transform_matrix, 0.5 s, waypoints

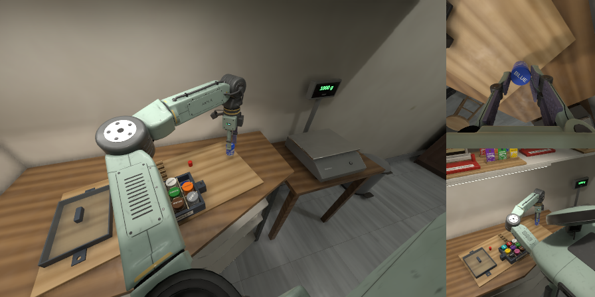R 695 -302 941, 0 0 -100, 73 -68 0, 37. Base. Camera 233 -38 1349, 69 -34 -64, -44 -90 0
matrix: 0.679 0.734 0.004 0.695 0.734 -0.679 -0.002 -0.302 0.002 0.004 -1.000 0.941; gripper: 0.037
base: 0.000 0.000 0.000

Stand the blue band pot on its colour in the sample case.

matrix: 0.679 0.734 0.002 0.672 0.734 -0.679 -0.001 -0.203 0.001 0.002 -1.000 0.980; gripper: 0.034
